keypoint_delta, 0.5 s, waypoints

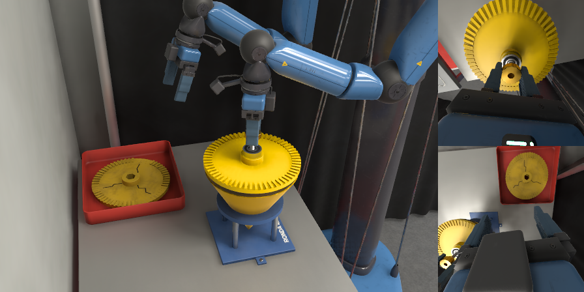R -119 581 1126, -30 95 -13, -37 1 93, 94. L 81 620 956, 0 100 0, 17 0 99, 37. Base. Camera 941, 0 56 83, 100 0 0

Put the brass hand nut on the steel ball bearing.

R500501500498500500499499501 L500504500498501490502501509 B500500501
